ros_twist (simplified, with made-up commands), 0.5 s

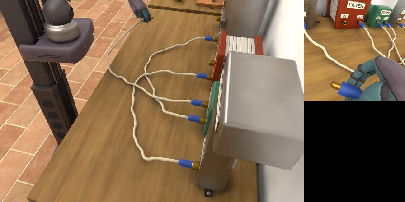R 376 373 142, 30 12 -95, 54 -84 7, 19, tips 15 31 124, 24 64 125, 7 64 125, -10 43 56, -22 42 51. Base. Camera 544 -916 803, -7 70 -71, 99 10 0

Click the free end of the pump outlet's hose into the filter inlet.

twist: {linear: {x: 0.167, y: -0.157, z: -0.025}, angular: {x: 0.03, y: 0.01, z: -0.42}}
gripper: {position: 0.004}
thumb: {thumb_x: 0.000, thumb_y: 0.000, thumb_z: 0.000}
index: {index_x: 0.000, index_y: 0.000, index_z: 0.000}
middle: {middle_x: 0.000, middle_y: 0.000, middle_z: 0.000}
ring: {ring_x: 0.000, ring_y: 0.000, ring_z: 0.000}
little: {little_x: 0.000, little_y: 0.000, little_z: 0.000}
cmd_vel: {linear: {x: 0.000, y: 0.000}, angular: {z: 0.000}}
